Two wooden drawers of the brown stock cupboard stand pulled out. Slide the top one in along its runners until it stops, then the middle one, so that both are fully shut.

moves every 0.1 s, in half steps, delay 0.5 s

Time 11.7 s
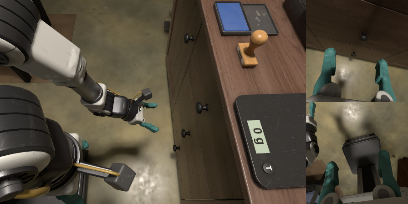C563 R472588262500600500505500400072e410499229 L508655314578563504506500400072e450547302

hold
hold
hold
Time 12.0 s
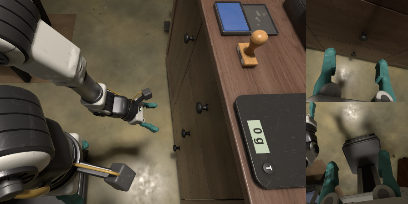C563 R472588262500600500505500400072e410499229 L508655314578563504506500400072e450547302

done
